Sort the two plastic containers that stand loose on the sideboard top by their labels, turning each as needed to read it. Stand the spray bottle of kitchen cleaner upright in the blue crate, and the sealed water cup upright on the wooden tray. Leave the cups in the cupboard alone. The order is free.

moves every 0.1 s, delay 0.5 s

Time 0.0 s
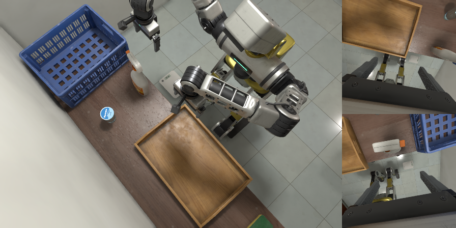C573 R478715395500600500434500575110e508672460 L518718328500600500434500575110e584676301

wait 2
R499499502499500500500
R497498504
R494497507497501501500e503502507
R492496510496501501500e505504511
R491495513495501501500e505506514
R490494515494501501500e505508516
R488494518493501502500e506510518
R487494520492501502500e507513519
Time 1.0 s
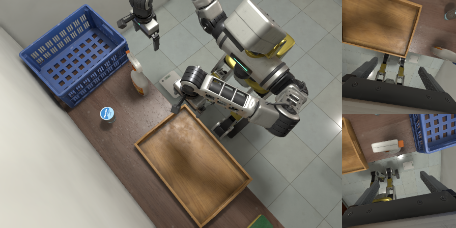C573 R478714396500600499434501575110e508672461 L518718328500600500434500575110e584676301

R486495522491501502500e506515520
R486497523490500502500e505518521
R485499523490499502500e505520521
R485502523489499502500e504523520
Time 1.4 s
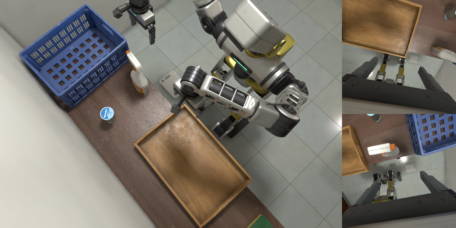C573 R474712401498600491435506576110e510675466 L518718328500600500434500575110e584676301

R485504522489498502500e503525519
R485506521489497502500e500527516
R485509518489496502500e498529514
R484511513488495503500e495529511
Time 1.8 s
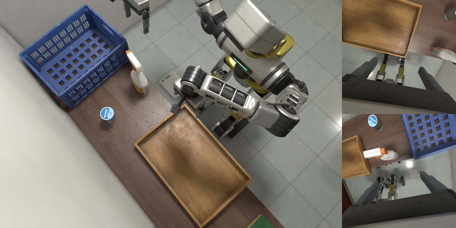C573 R467710411495597475435516575110e512682476 L518718328500600500434500575110e584676301

R485512508489493503500e492531508
R485514504490492504500e489530504
R485515498490491504500e488530501
R485513493490490505500e485528497
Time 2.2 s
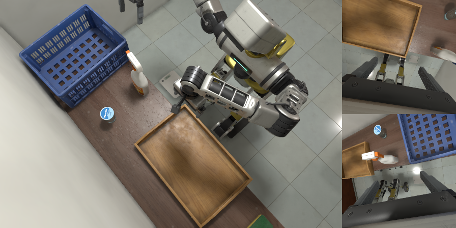C573 R461712420494592460433526569110e513693484 L518718328500600500434500575110e584676301

R486512487491489506500e482524493
R487510482492488506500e482521491
R488508478494487507500e480518488
R489505475495487508500e480514485
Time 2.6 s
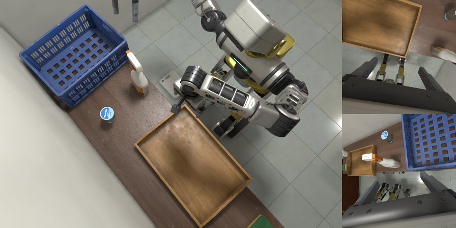C573 R453718424496582443424534555110e510707488 L518718328500600500434500575110e584676301

R490502472496486509500e480511483
R494499471496485509500e481507481
R502498471496482507500e483501483 Le500498500
R510499473496478505500e486497484 Le500499501
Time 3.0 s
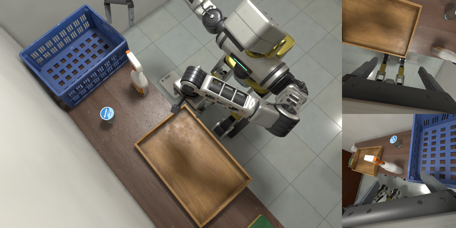C573 R447722417500573432413534536110e503718485 L518717328500600500434500575110e584676301

R513496474495476505500e486494483 Le500500502
R513495477495477505500e488493483
R513494481496480505500e490492485
R512493484496482505500e492490487
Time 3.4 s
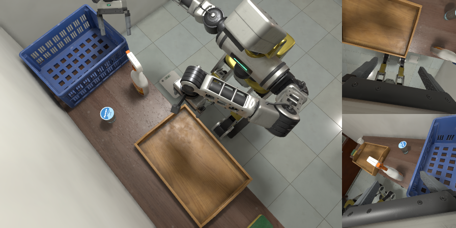C573 R444723405507569428404524513110e494723477 L518717328500600500434500575110e584675301

R511492486496483505500e492489487
R509492488497485505500e495489489
R508492491497488505500e497489492
R507492493497490504500e497491493
